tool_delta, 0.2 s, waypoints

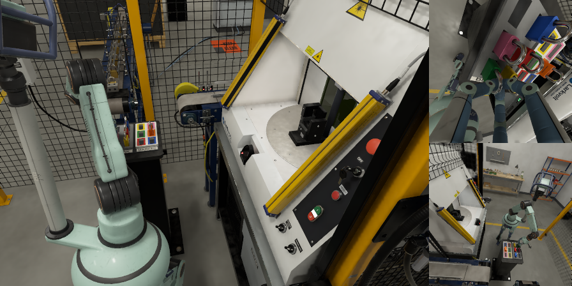R -457 844 1062, 41 91 9, 89 -41 19, 0, tips 0 -9 145, 6 2 144, -7 3 144. Base. Camera 929, 1 64 77, 100 -2 0

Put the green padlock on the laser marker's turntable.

R500501498t500504497i494498496m506498496 B500500500
